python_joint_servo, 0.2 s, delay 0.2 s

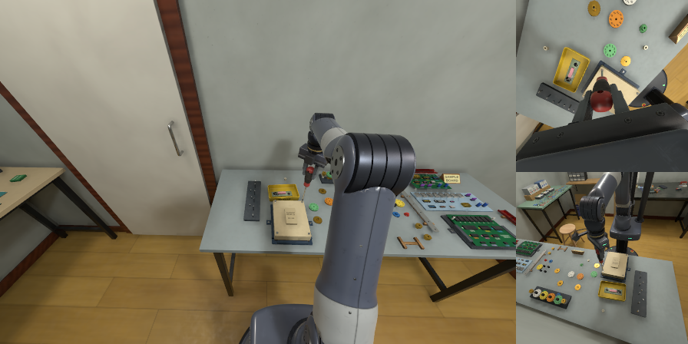R joints 6 36 62 0 81 35, 580 -54 1034, 1 0 -100, -65 -76 0, 32. Torso joints 469. Base. Camera 27 155 1505, 77 1 -64, 2 -100 0
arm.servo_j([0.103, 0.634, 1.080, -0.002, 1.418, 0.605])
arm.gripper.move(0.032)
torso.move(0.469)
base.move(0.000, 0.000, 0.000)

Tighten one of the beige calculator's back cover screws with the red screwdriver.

arm.servo_j([0.099, 0.635, 1.078, -0.003, 1.419, -0.330])
arm.gripper.move(0.023)
